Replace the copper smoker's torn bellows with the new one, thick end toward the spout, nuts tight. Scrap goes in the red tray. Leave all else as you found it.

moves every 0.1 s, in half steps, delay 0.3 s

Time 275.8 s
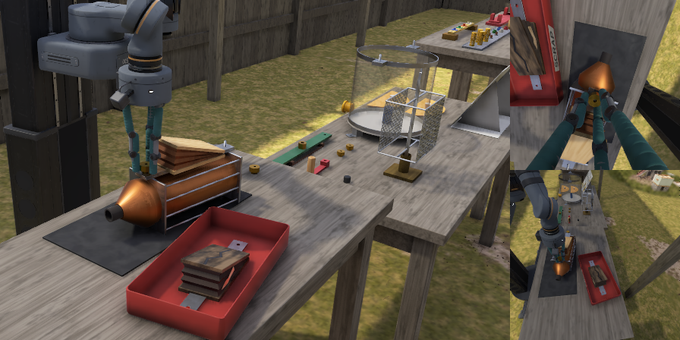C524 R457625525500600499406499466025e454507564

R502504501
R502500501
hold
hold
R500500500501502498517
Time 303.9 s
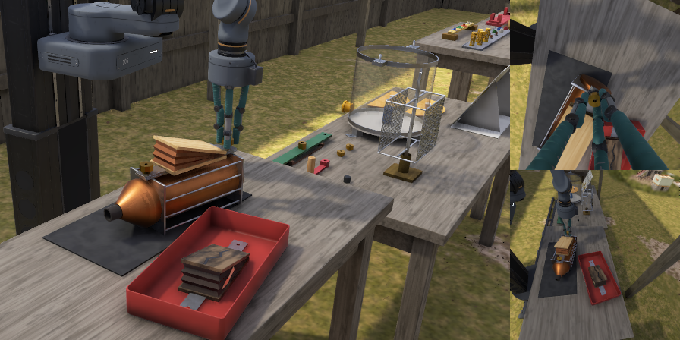C524 R497624566500600500591500541025e479498586

R500500500500608500500
R500500500500610500500
R500500500500610500500
R500500500500608500500
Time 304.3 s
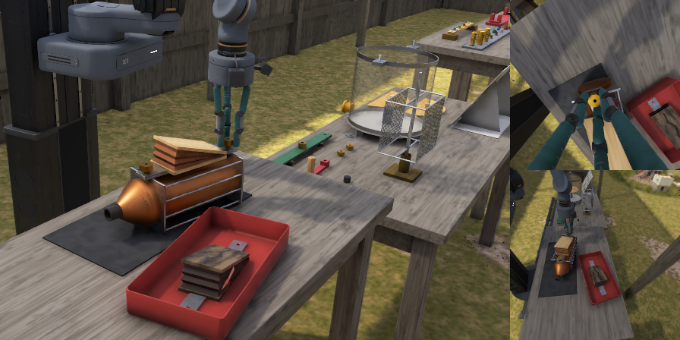C524 R497624566500600500592500460025e479499588

R500500500500608500500
R500500500501610503500
R501500498501608503500
R501500498500598500500
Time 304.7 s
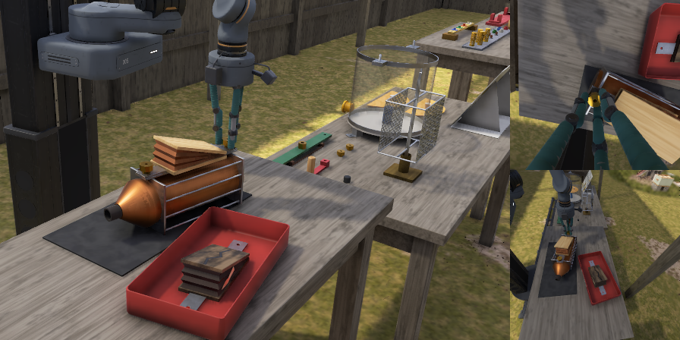C524 R497625566500600500532500405025e478500590

R500500500500580500500
R500500500500550500500
hold
hold
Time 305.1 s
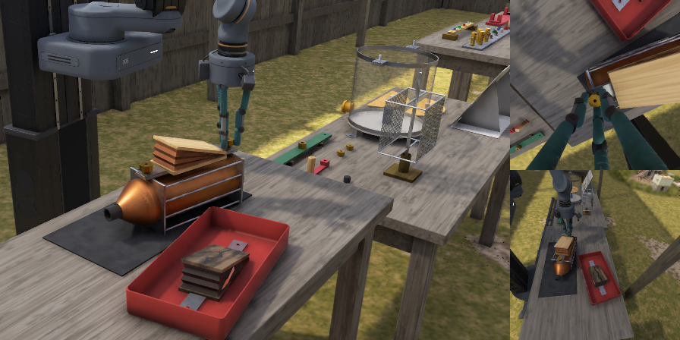C524 R497625566500600500457500410025e478502592

R498500499500500500510
hold
hold
R500500500
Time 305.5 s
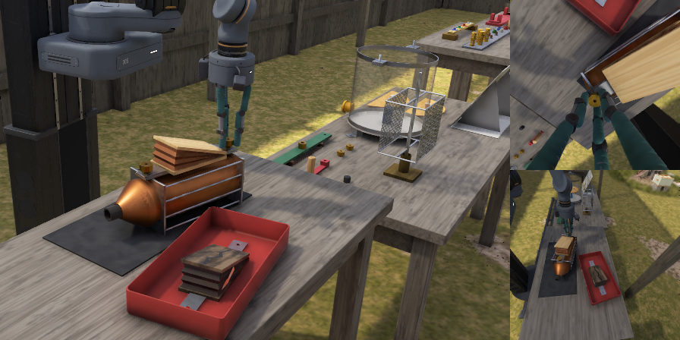C524 R497625566500600500444500417025e478502592

hold
R502500501500490500500
R500500500500476500500
R500500500500444500500
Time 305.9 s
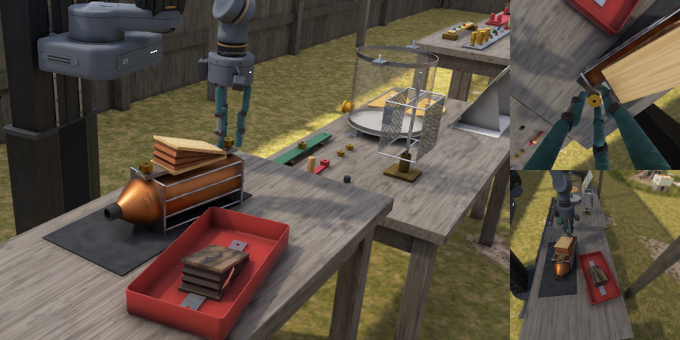C524 R497625566500600500444500417035e478502592

R500500500500406500500
R500500500500388500500
R500500500500384500500
R500500500500384500500
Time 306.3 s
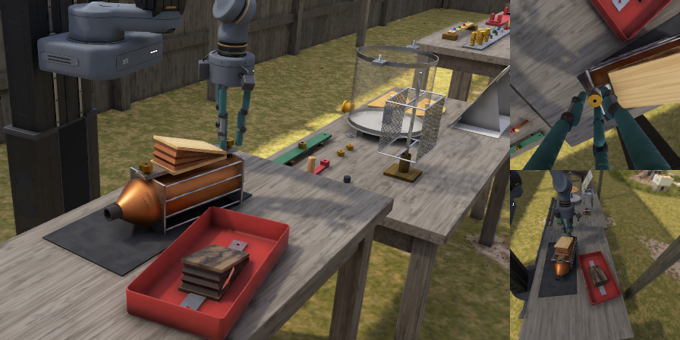C524 R497625566500600500473500404035e478502592

R500500500502384501500
R500500500503384499500
R500500500501384498500
R500500500501384498500
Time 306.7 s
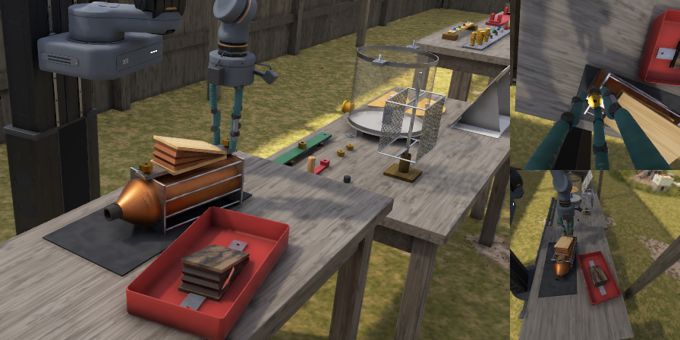C524 R497625566499600500558500418035e479500590

R499500502500384500500
R500500500500384500500
R500500500502384501500
R500500500503384499500
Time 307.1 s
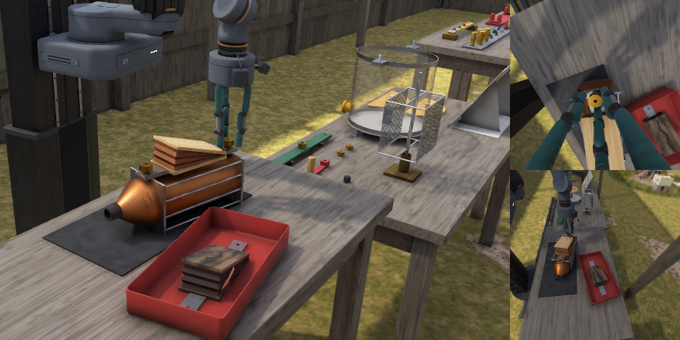C524 R497625566500600500600500493035e479499588

R498500499501384498500
R499500497501384498500
R500500500502384501500
R502500501500386500500
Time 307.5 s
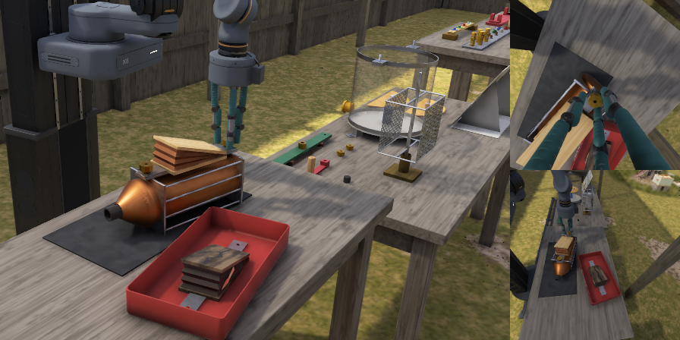C524 R497625566500600500568500574035e479498586

R500500500500386500500
R500500500500384500500
R500500500503384499500
R500500500503384499500
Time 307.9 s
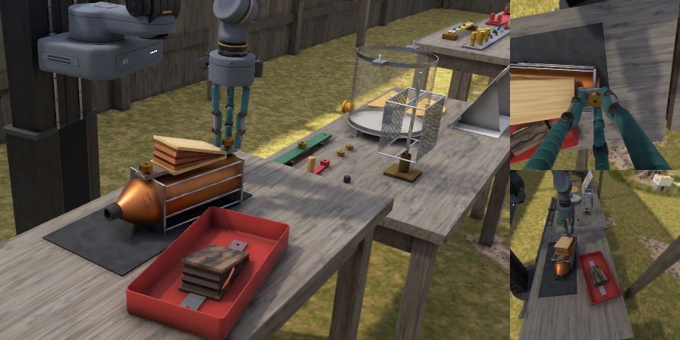C524 R497625566500600500486500599035e479498583

R500500500500386500500
R500500500500414500500
R499500502500450500500
R500500500500478500500
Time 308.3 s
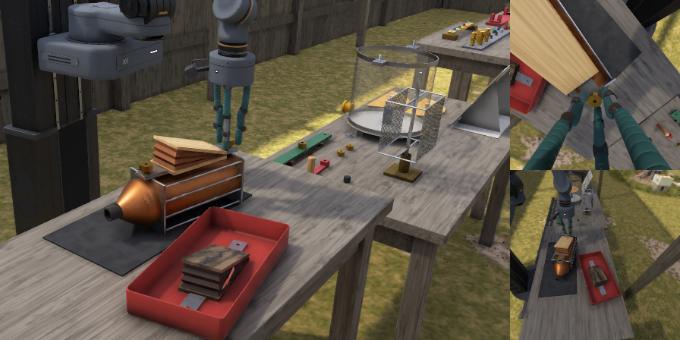C524 R497625566500600500414500552035e478497581

hold
hold
R500500500500500500484
hold
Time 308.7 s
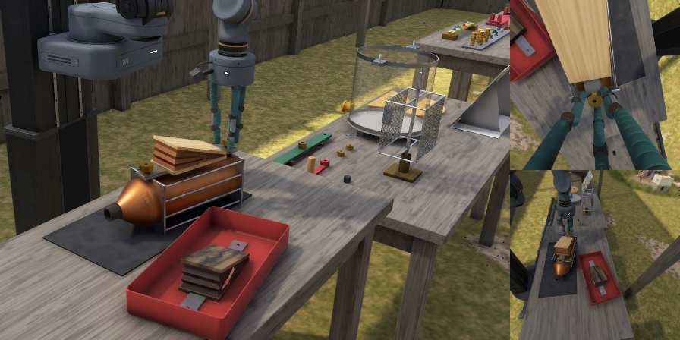C524 R497624566499600500402499520035e478497580

hold
hold
hold
hold
R500500500500502500500
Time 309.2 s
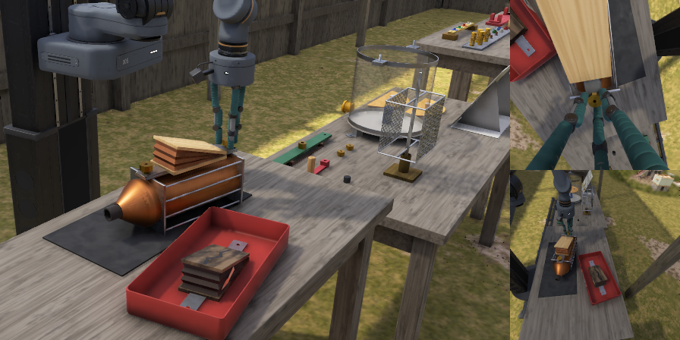C524 R497624566499600500402499519026e478497580

R500500500500524500490
R500500500500550500500
R500500500500576500500
R500500500500598500500
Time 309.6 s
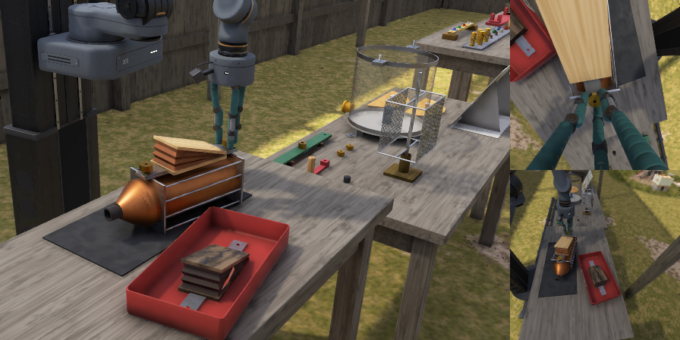C524 R497624566499600500402499520026e478497580

R500500500500606500500
R500500500500608500500
R500500500500608500500
R500500500500608500500e503504517
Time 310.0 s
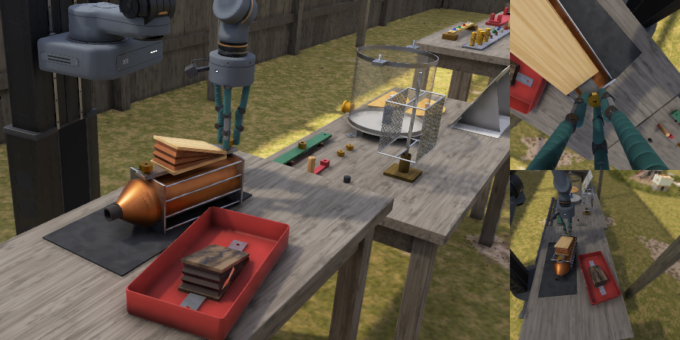C524 R497625566499600500427500569025e478497581

R500500500499608502500
R499500502499608502500
R500500500500608500500
R498500499499608502500
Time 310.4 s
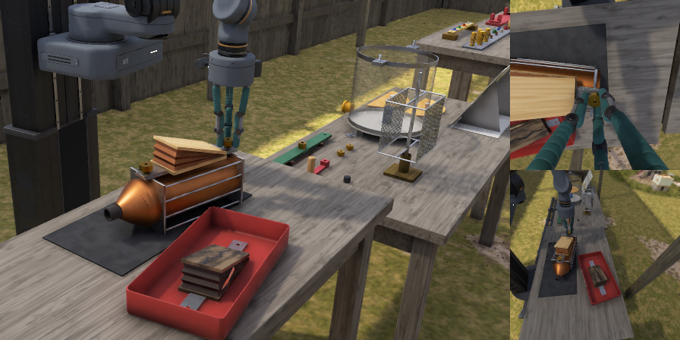C524 R497625566500600500502500600025e479498583

R498500499499610502500
R500500500499610502500
R499500502499610502500
R499500502499608502500
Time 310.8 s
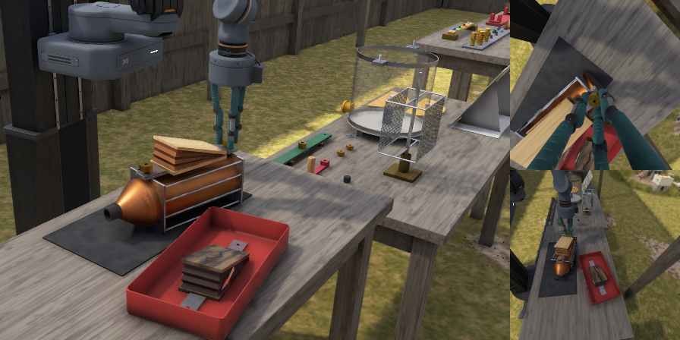C524 R497625566500600500575500567025e479499586

R499500502499608502500
R499500502499608502500
R499500502499608502500
R499500502501608503500
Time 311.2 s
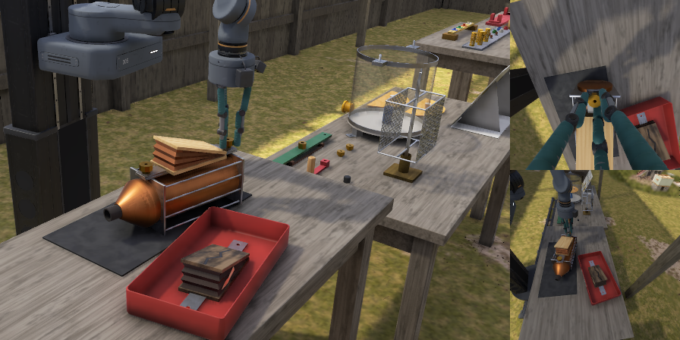C524 R497625566500600500599500489025e479499588

R499500502501608503500
R499500502499608502500
R499500502499608502500
R499500502501608503500
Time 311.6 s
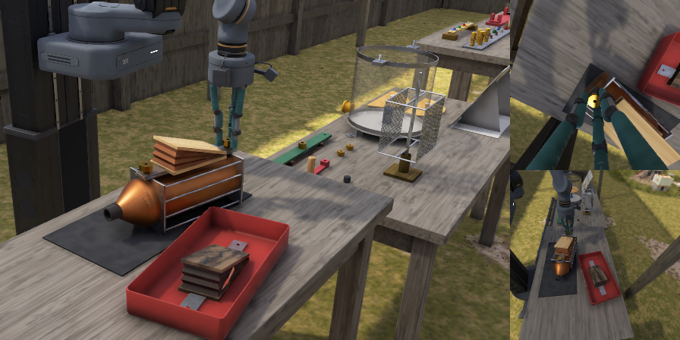C524 R497625566500600500559500419025e478500590

R500500500501598503500
R500500500500582500500
R500500500500552500500
hold
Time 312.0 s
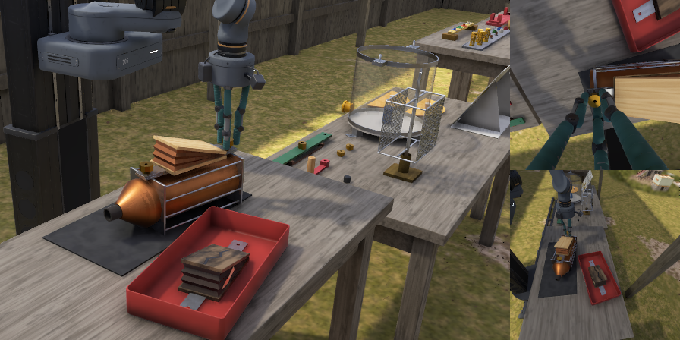C524 R497625566500600500480500402025e478502592

R502500501500504500500
hold
hold
R502500501500500500510
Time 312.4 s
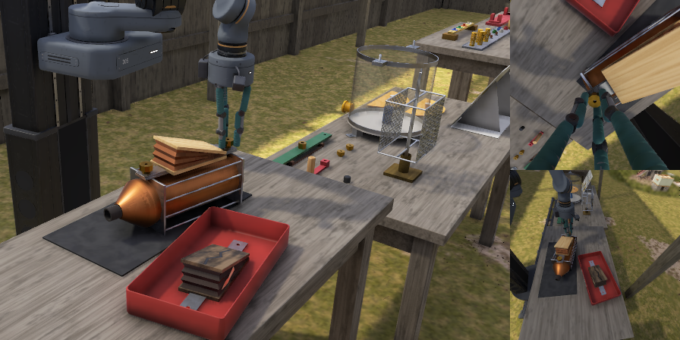C524 R497625566500600500443500418025e478502593

hold
hold
hold
R498500499500498500500
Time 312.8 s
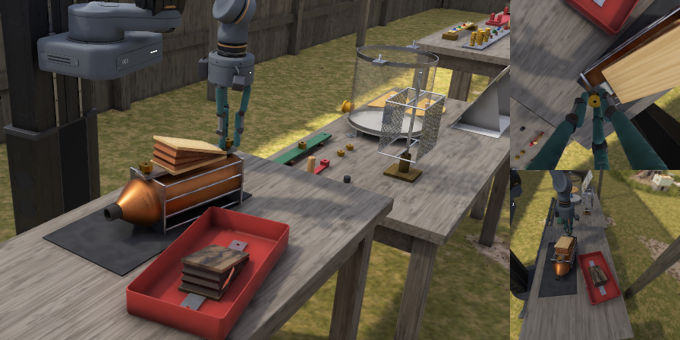C524 R497625566500600500443500418026e478502593

R498500499500490500500
R500500500500476500500
R500500500500442500500
R500500500500406500500
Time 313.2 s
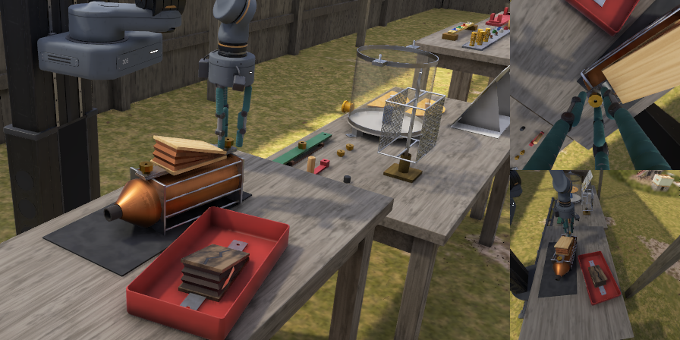C524 R497625566500600500443500418035e478502593

R500500500500388500500
R500500500500384500500
R500500500500384500500
R500500500502382501500
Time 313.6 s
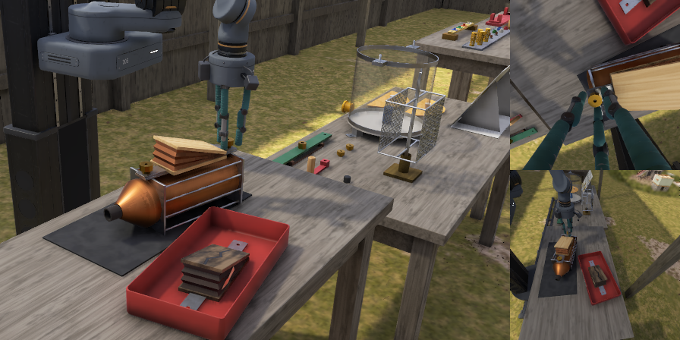C524 R497625566500600500483500401035e478502592

R500500500503384499500
R500500500501386498500
R500500500501384498500
R500500500500382500500
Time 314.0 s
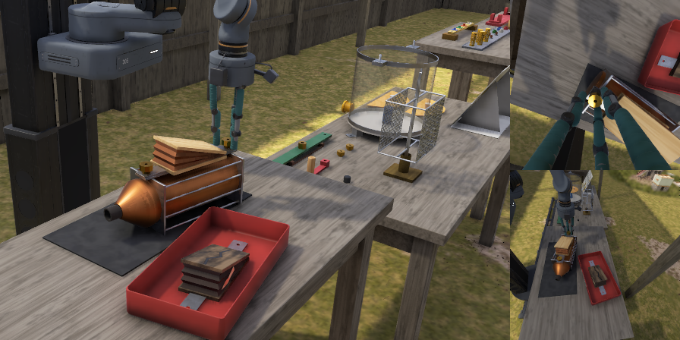C524 R497625566499600500566500425035e479500590

R500500500500384500500
R500500500502384501500
R498500499502384501500
R498500499501384498500
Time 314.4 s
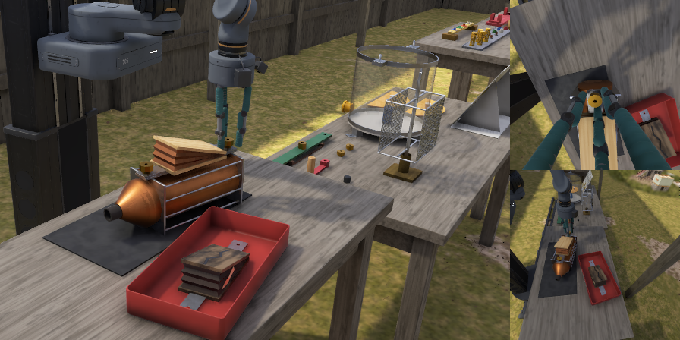C524 R497625566500600500600500504035e479499588

R500500500501384498500
R500500500502384501500
R500500500502384501500
R500500500501384498500
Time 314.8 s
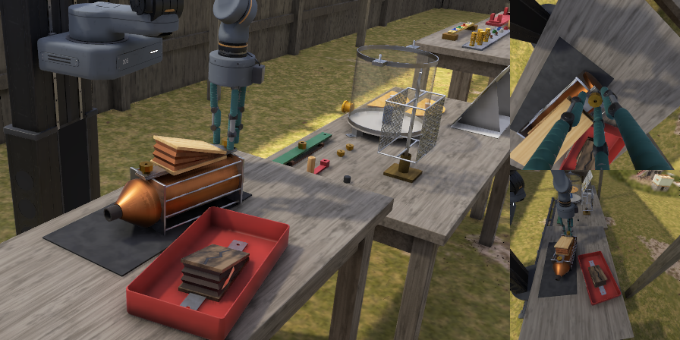C524 R497625566500600500560500580035e479498585

R500500500501384498500
R500500500500384500500
R500500500500384500500
R500500500502386501500
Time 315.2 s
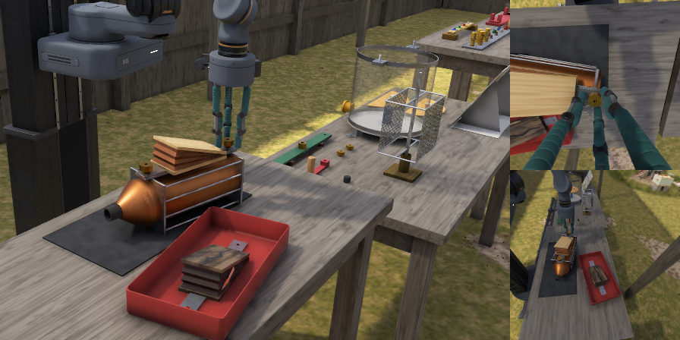C524 R497625566500600500475500597035e479498583

R500500500502414501500
R500500500500450500500
R500500500500478500500
hold
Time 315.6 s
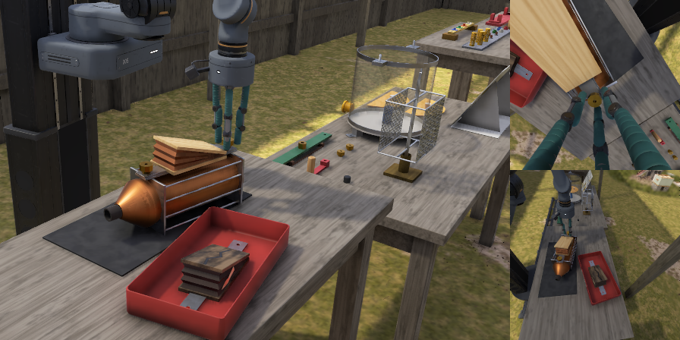C524 R497625566499600500409499542035e478497581

hold
R500500500501500498480
hold
R500500500500500500500
